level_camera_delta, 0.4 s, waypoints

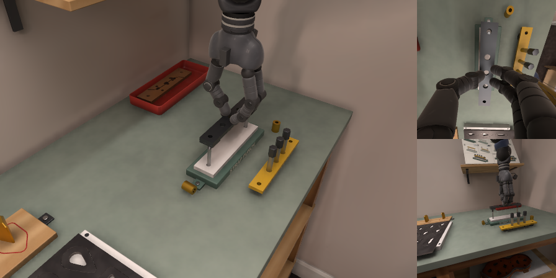R 65 417 625, 2 100 -1, 84 -2 -54, 9, tips 0 -14 176, 15 18 178, -15 18 178. Base. Camera 1403, 2 62 78, 100 -4 0

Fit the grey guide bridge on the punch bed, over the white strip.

R500514499500500500491t500528484i500476490m500476490 B500500500
